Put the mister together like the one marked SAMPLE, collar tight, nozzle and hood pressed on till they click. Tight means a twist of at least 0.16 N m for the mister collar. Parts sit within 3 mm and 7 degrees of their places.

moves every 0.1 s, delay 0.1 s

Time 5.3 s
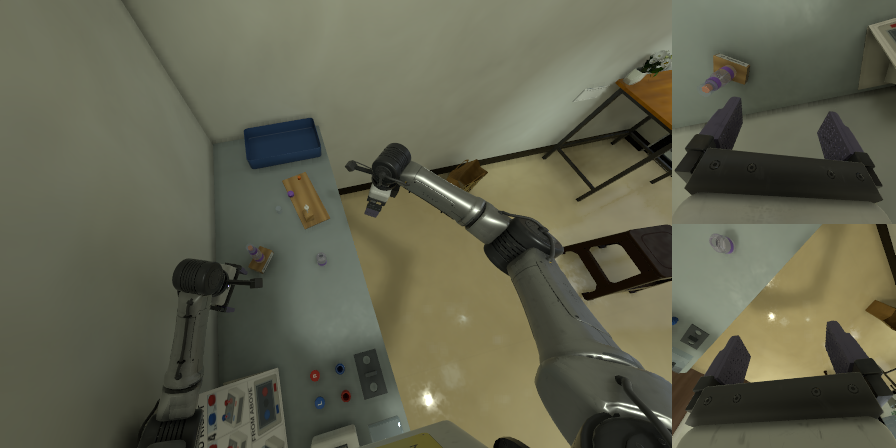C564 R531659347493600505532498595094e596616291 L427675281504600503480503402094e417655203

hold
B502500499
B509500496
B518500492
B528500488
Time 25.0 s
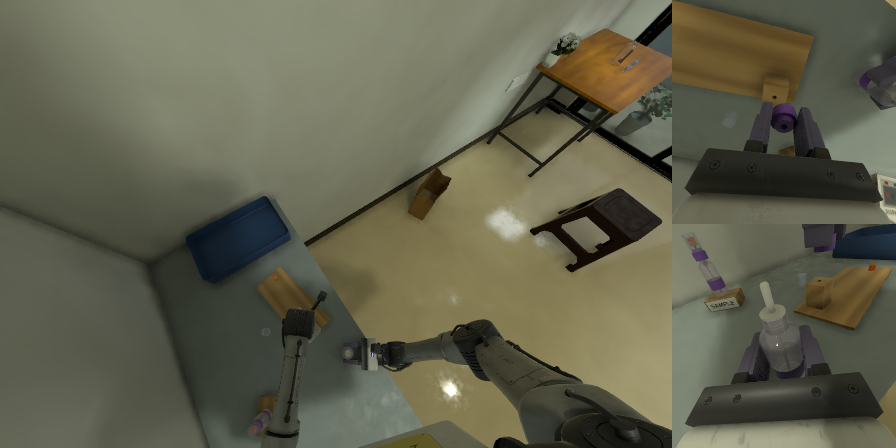C564 R507734242400509503503500600038e586656247 L479717260499600501573501432029e467660181

L544484475500499500500e516492480
L542486475500498500500e511493482
L542489476e507495485
L536496480500499499500e502497491
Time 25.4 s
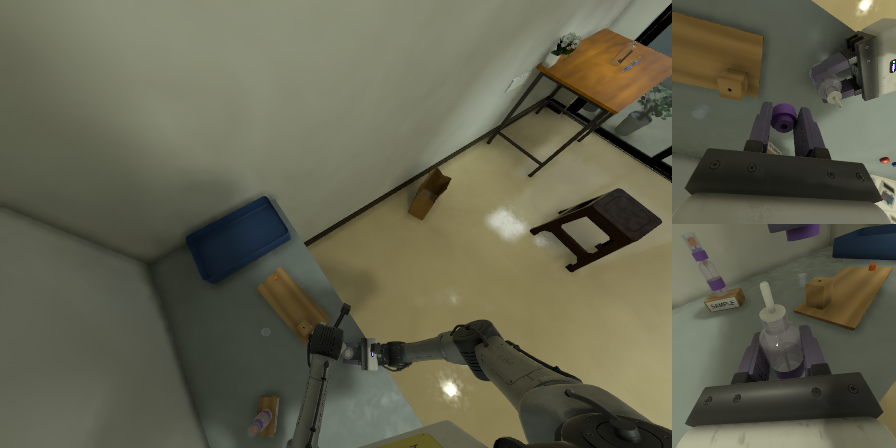C564 R507734242400509503503500600038e585656247 L497710250499600500575501434029e475656172

L529505483500499500500e500498495
L522513487e501499498
L517515490e499501501
L509510495500500499500e497502502
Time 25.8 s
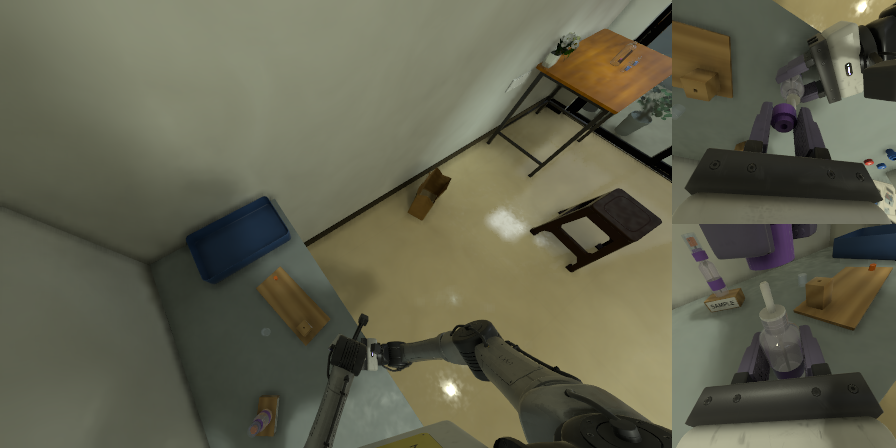C564 R507734242400509503503500600038e585656247 L509713243499600500576501435029e475655169

hold
L500501500
hold
hold
L501504499
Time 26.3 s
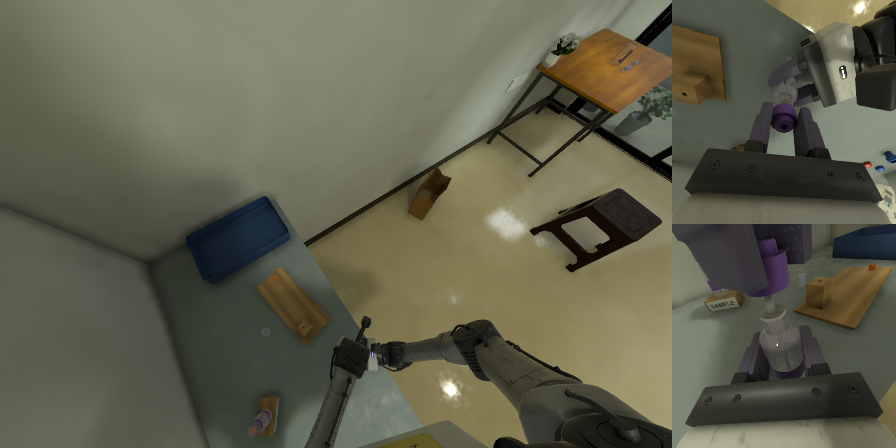C564 R507734242400509503503500600038e586656247 L510715242500600500576500435029e475656169

L501509498
L501512498
L500512499
L500511500
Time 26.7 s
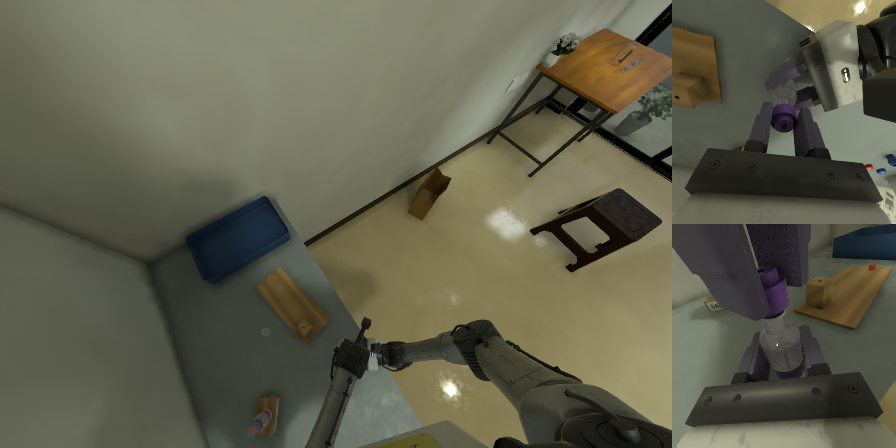C564 R507734242400509503503500600038e585656247 L510719242500600500576500435029e475656170

L500509500500503500500e503499502
L500506500500522500500e496502504
L501502500499542500500e480507510
L500502499500553500500
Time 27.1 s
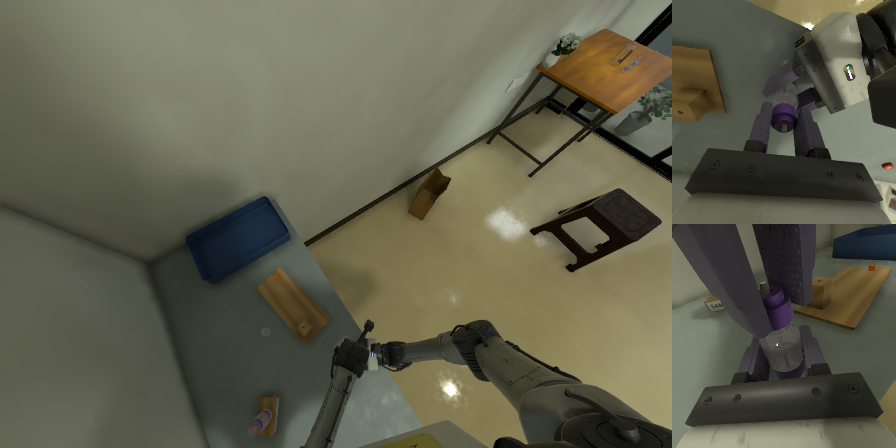C564 R507734242400509503503500600038e585656247 L510722242500600500561501421029e474656171

L500502499500555500500
L500502499500555500500e464510524
L500502499499556500500
L500501499500556500500
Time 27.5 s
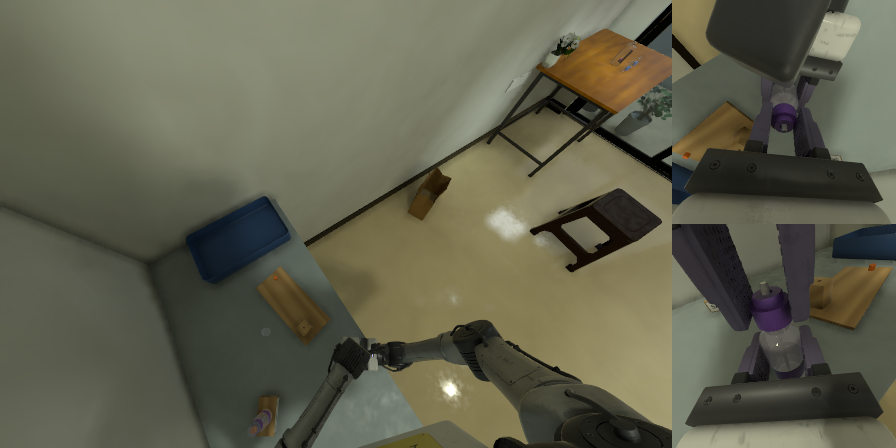C564 R507734242400509503503500600038e585656247 L510722242500600500487500401029e461660178

L500501499500555500500e469503531
L500501499500555500500
L500501500499555500500
L500501499499555500500e477498535
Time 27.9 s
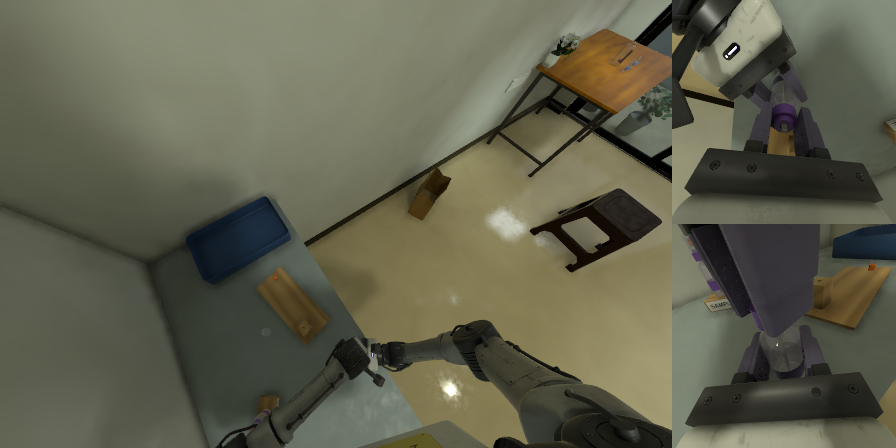C564 R507734242400509503503500600038e585656247 L510722242500600501420500440029e448662191

L500501499500555500500
L500501499500556500500
L500501499500555501500
L500501500500554501500e487492537
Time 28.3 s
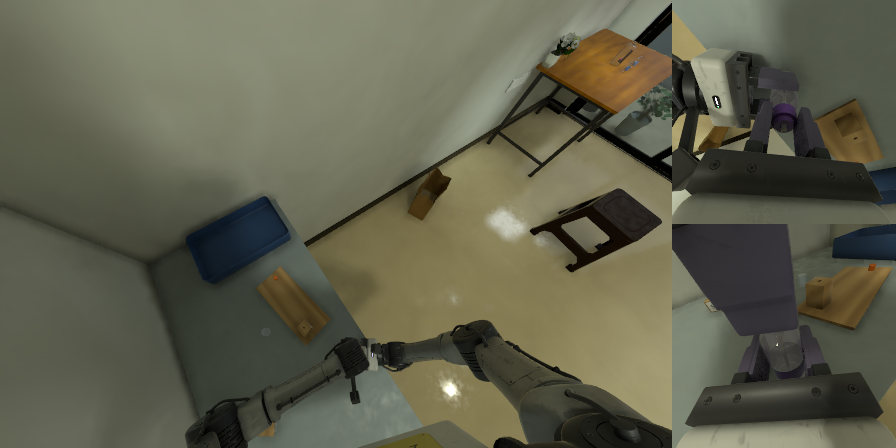C564 R507734242400509503503500600038e585656247 L510722242500600500401500516029e439661205

L500501500499555500500
L499501500499555500500
L500501499500555500500
L500501499500554501500e497486537
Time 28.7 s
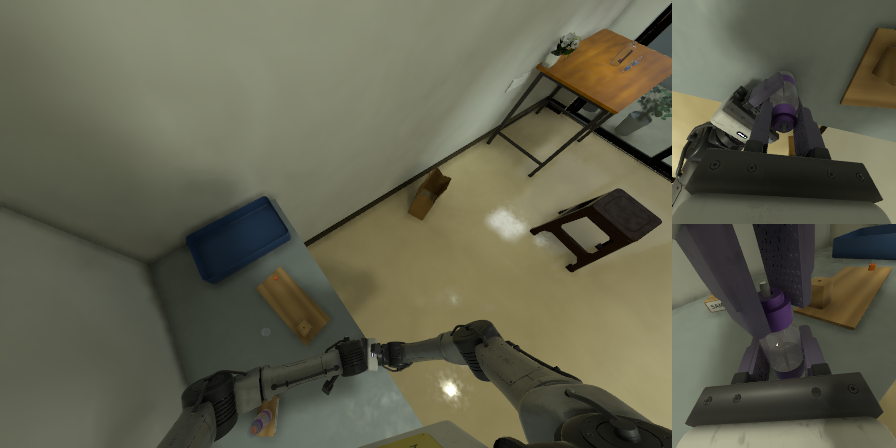C564 R507734242400509503503500600038e585656247 L510722242500600500443500582029e434657220

L500501500500554501500
L500501500500554500500
L500501500500555500500
L500501500500555500500
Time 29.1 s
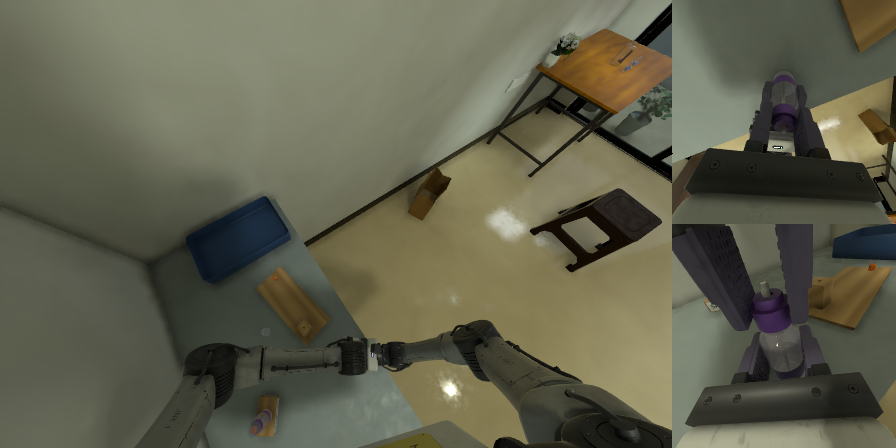C564 R507734242400509503503500600038e585656247 L510722242500600500518500598029e433650234

L501501500500555500500e509481534
L500501500500555500500
L501501500500555500500
L500501499500554500500
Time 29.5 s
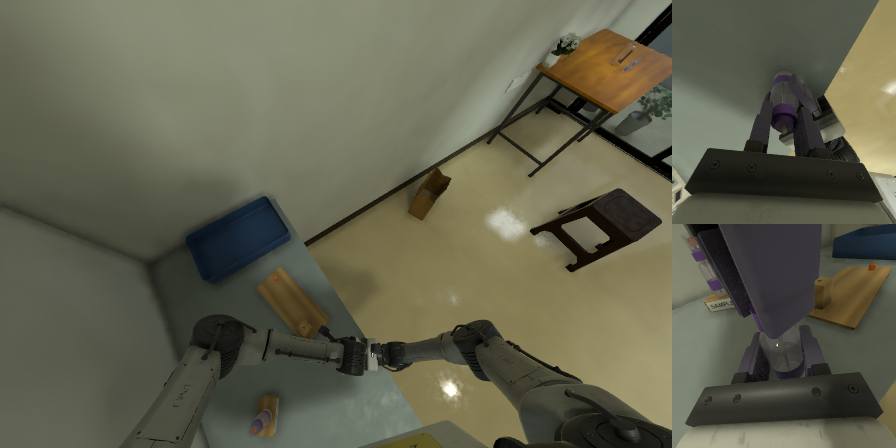C564 R507734242400509503503500600038e586656247 L510722242500600500583500555029e436643248

L500501499500554500500e512485519
L500501499500555501500e506494508
L500501499500555501500e502500500
L500501499499554500500e500501498
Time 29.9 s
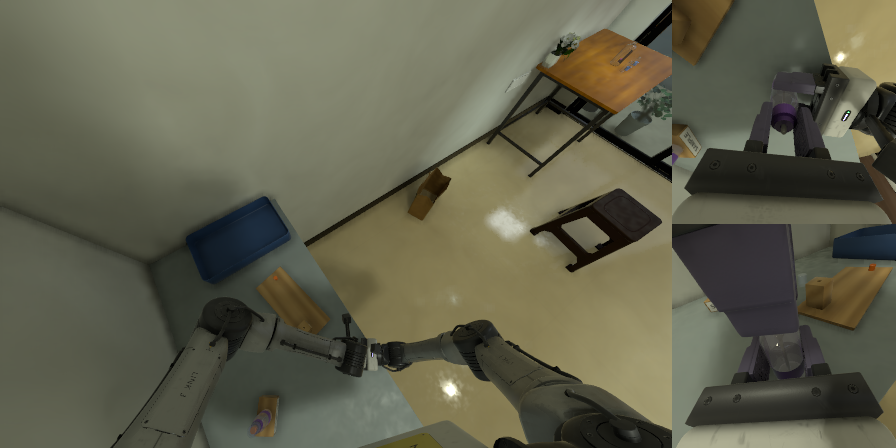C564 R507734242400509503503500600038e585656247 L510722242500600501598500479029e440637256

L500501499499554500500e500501499
L500500499500555500500e502499501
L501500499500552500500e505496506
L500500500500533500500
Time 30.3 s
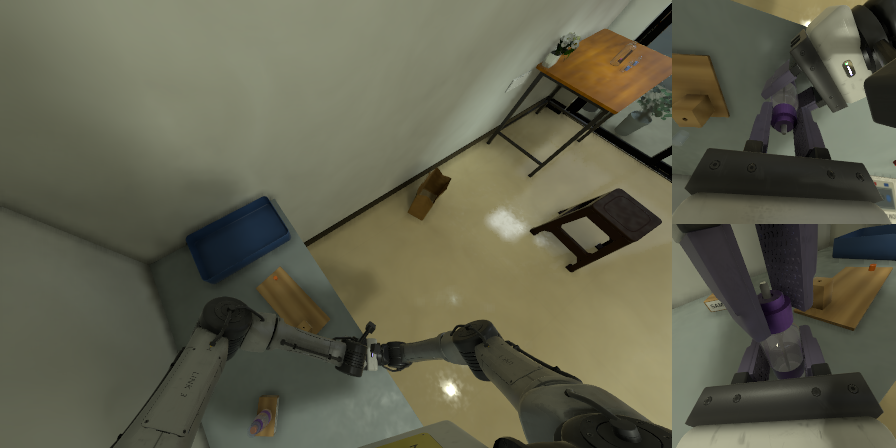C564 R506734242400509503503500600038e585656247 L510722242500600500554500416029e440636257

L501500500
hold
hold
L500500500500500500510
hold
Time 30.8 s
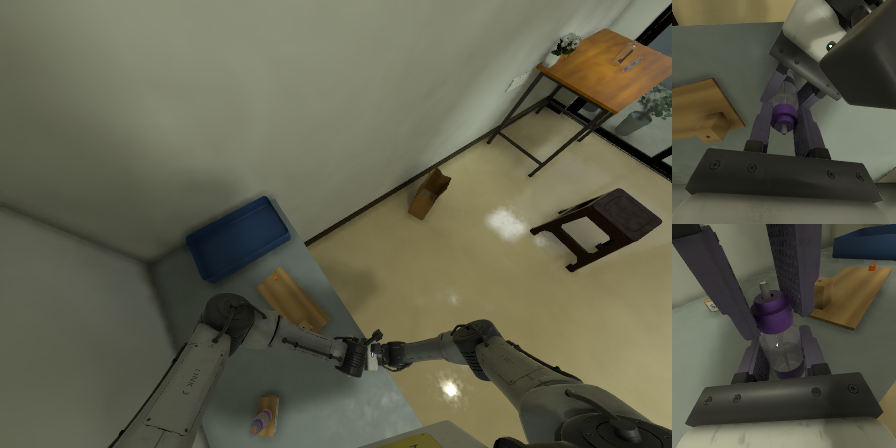C564 R507734242400509503503500600038e586656247 L510722242500600500537500407029e442635258

hold
hold
hold
hold
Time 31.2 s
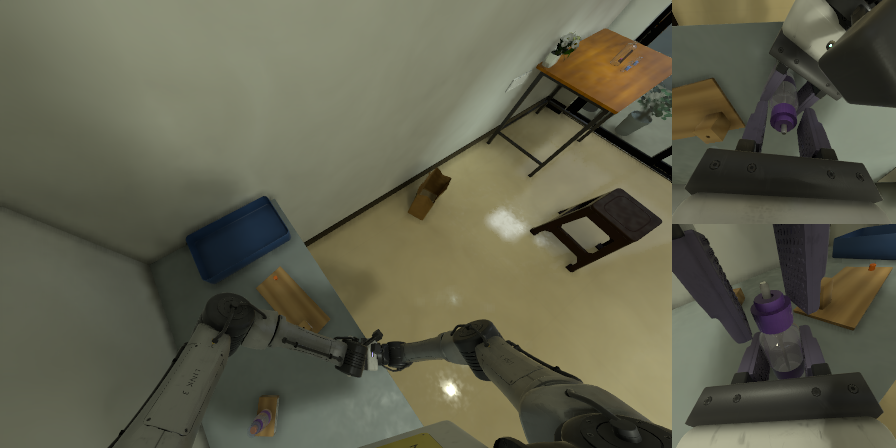C564 R507734242400509503503500600038e586656247 L510722242500600500537500407039e442635258

L500500500500488500500
L500500500500466500500
L500500499500449500500
L500500499500443500500
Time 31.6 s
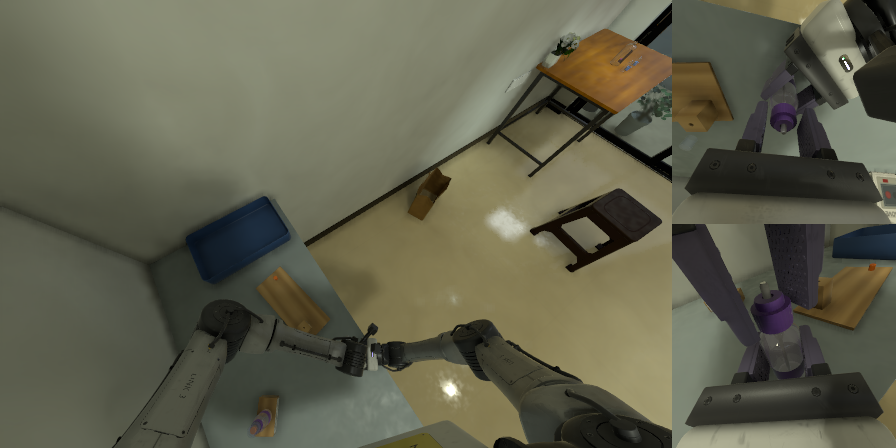C564 R507734242400509503503500600038e586656247 L510722242500600500564500423039e440637255

L501501500500443500500
L500501500500444500500
L500500500501444500500
L500500500501443500500
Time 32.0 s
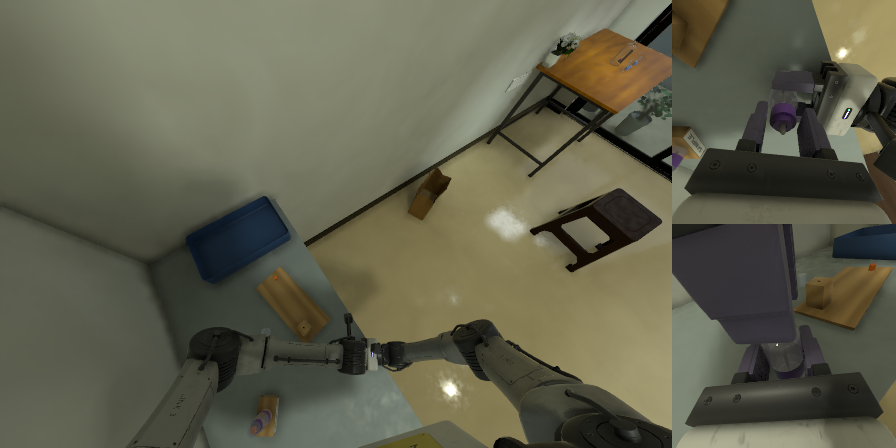C564 R507734242400509503503500600038e586656247 L510722242500600500600500495039e434646242

L500500500501443500500
L500501500500443500500
L500500500500443500500
L500500500500443500500
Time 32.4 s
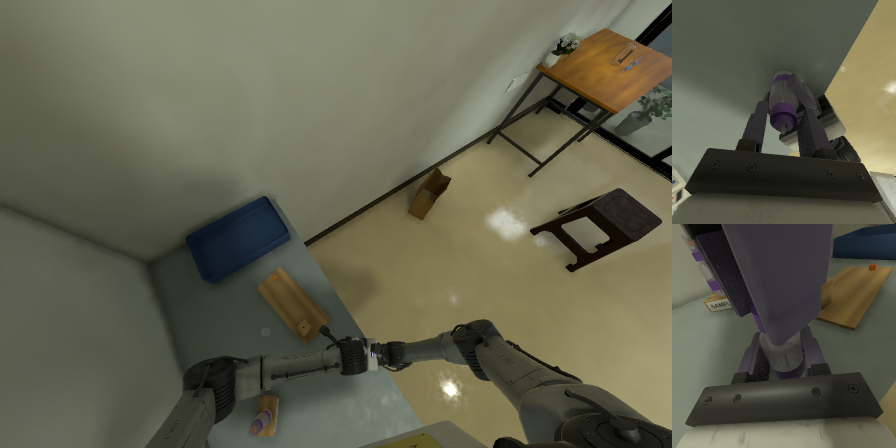C564 R507734242400509503503500600038e586656247 L510722242500600500571500571039e433654227

L500500500501444501500
L501500500501444501500
L501500499501444500500
L500500499501443500500
